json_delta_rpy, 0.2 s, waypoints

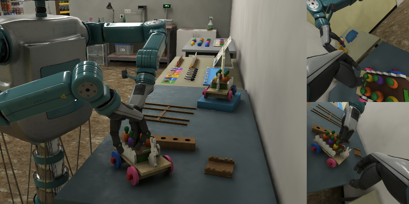R 540 -211 1043, 0 1 -100, 45 90 1, 30, tips 15 25 124, 24 69 125, 6 69 125. L 464 -44 1018, 1 2 -100, -26 97 1, 14, tips 15 -26 124, 15 -68 125, 6 -43 73. Base. Camera 930 -806 1403, -45 84 -32, 88 47 0

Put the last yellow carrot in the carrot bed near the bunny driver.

{"right": {"position": {"x": 0.1, "y": 0.3, "z": 0.2}, "rotation": {"roll": -0.2, "pitch": 0.1, "yaw": 0.1}, "grip": 0.32, "thumb": {"thumb_x": 0.6, "thumb_y": -0.7, "thumb_z": 0.4}, "index": {"index_x": 0.0, "index_y": 0.1, "index_z": 0.0}, "middle": {"middle_x": 0.0, "middle_y": -0.1, "middle_z": 0.0}}, "left": {"position": {"x": -31.4, "y": 0.7, "z": 69.1}, "rotation": {"roll": 0.0, "pitch": 0.1, "yaw": 0.0}, "grip": 0.41, "thumb": {"thumb_x": 0.0, "thumb_y": 17.1, "thumb_z": 0.0}, "index": {"index_x": 0.0, "index_y": -16.2, "index_z": 0.0}, "middle": {"middle_x": 0.0, "middle_y": -0.6, "middle_z": 1.0}}, "base": {"forward": -0.1, "left": 0.6, "turn_left": 0.0}}
